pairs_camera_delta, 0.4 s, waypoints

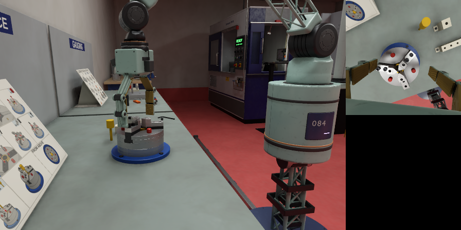R -122 20 819, 1 98 22, 36 -21 91, 176. Camera 307, -1 -98 -22

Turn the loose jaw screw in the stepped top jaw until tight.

position x=+14 y=+1 z=-8 rotation rx=-0.1 ry=-0.1 rz=-0.1 grip=-1
